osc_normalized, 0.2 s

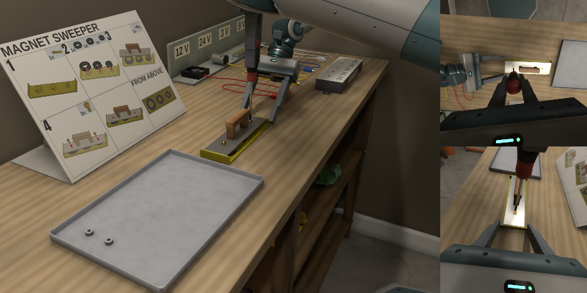R 569 -106 22, 13 69 -71, 98 -19 0, 75. L 575 -60 184, 0 0 -100, -1 100 0, 32. Camera 338 875 473, 28 -83 -48, -95 -32 0

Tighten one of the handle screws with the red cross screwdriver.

[0.000, 0.000, 0.000, 0.000, 0.000, 0.000, -0.02, -0.003, -0.002, -0.001, -0.007, -0.004, 0.672, 0.99]
